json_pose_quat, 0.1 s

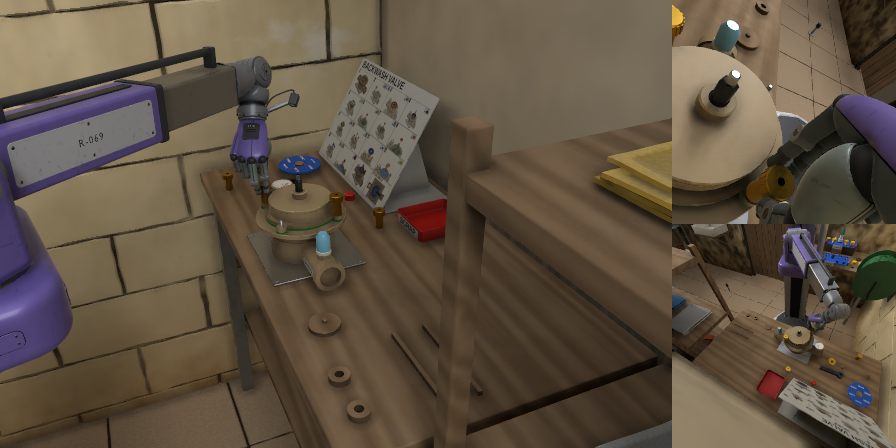R 598 228 146, 5 7 -100, -59 -80 -9, 22, tips 15 28 123, 24 65 123, 6 64 123, -8 28 64, -17 31 56. Base. Camera 89 -831 694, 48 73 -49, 83 -56 -4
{"arm": {"position": [0.598, 0.228, 0.146], "rotation": [0.041, -0.950, 0.310, -0.014], "gripper": 0.022, "thumb": [0.015, 0.028, 0.123], "index": [0.024, 0.065, 0.123], "middle": [0.006, 0.064, 0.123], "ring": [-0.008, 0.028, 0.064], "little": [-0.017, 0.031, 0.056]}, "base": [0.000, 0.000, 0.000]}

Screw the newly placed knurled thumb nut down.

{"arm": {"position": [0.598, 0.227, 0.146], "rotation": [0.045, -0.986, 0.161, -0.007], "thumb": [0.015, 0.027, 0.122], "middle": [0.006, 0.065, 0.123], "ring": [-0.007, 0.028, 0.064], "little": [-0.016, 0.031, 0.056]}}
